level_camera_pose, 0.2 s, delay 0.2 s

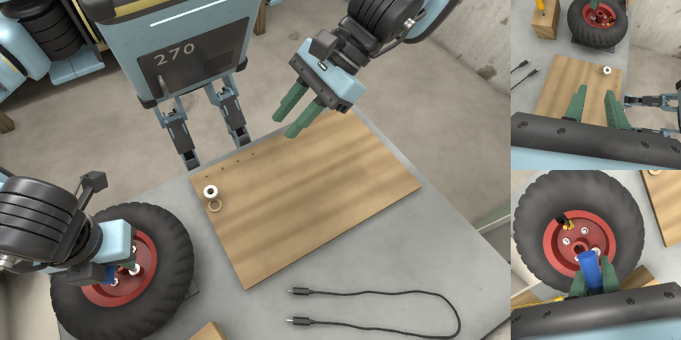R -237 482 99, 1 100 0, 98 -1 18, 17. L 39 387 305, -59 74 -33, -49 0 87, 30. Base. Camera 620, -3 87 49, 100 3 0
R441621275501600500598499518017 L510597326441574467451500587030 B500500500

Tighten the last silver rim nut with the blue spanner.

R441621275501600500572499431000
